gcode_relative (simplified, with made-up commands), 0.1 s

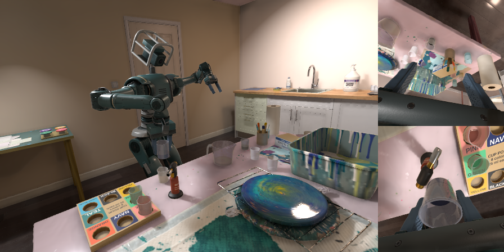R 369 -513 227, -14 11 -98, -58 -82 0, 55. L 408 246 389, 49 -13 -86, 26 97 0, 87. Base. Camera 802 -1180 539, -39 88 -26, 92 39 -7

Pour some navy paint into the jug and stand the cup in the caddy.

T1 G91 G1 X-3.6 Y-14.2 Z-0.2 A0.0 B0.0 C-6.8 S48.5
